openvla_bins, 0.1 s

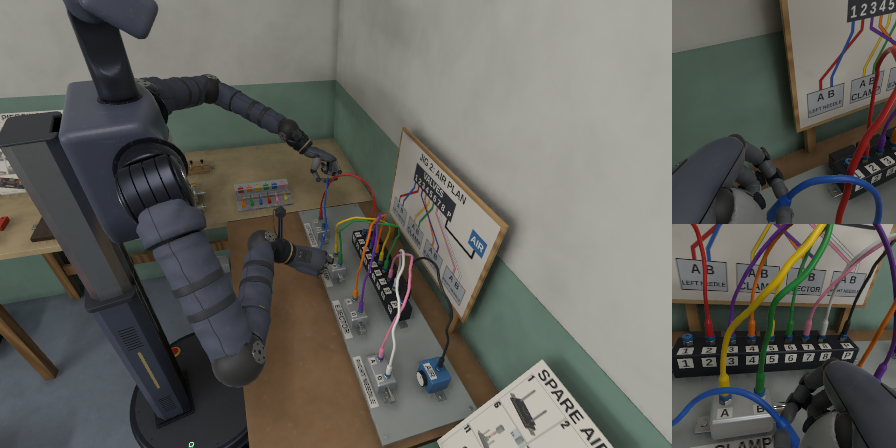R -49 117 1048, 16 37 91, 97 8 -21, 1, tips 19 35 106, 19 56 108, 6 45 62, -10 43 55, -22 42 51. L -25 -139 1216, 15 97 19, -98 18 -13, 1, tips 17 -35 106, 19 -56 108, 7 -45 62, -10 -43 56, -22 -42 51. Base. Camera 843, 4 -78 -63

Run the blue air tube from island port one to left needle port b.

126 121 134 140 132 130 0 128 128 128 128 128 128 128 128 128 128 128 128 128 128 128 137 132 123 115 131 129 0 128 128 128 128 128 127 128 128 128 128 128 128 128 128 128 128 128 128
